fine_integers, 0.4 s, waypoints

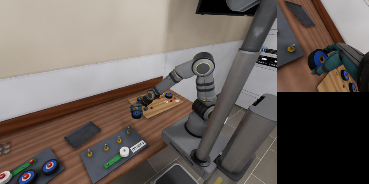R 386 222 942, 0 -1 -100, 91 42 -1, 66, tips 13 1 105, 18 80 106, 3 80 106. Base. Camera -183 633 1540, 69 -51 -51, -58 -81 3
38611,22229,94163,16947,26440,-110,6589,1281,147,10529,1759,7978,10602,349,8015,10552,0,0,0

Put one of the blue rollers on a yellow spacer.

35633,30150,94625,16045,26973,-36,5137,1363,1472,10586,1701,6908,10695,361,7801,10574,-8,-2,0
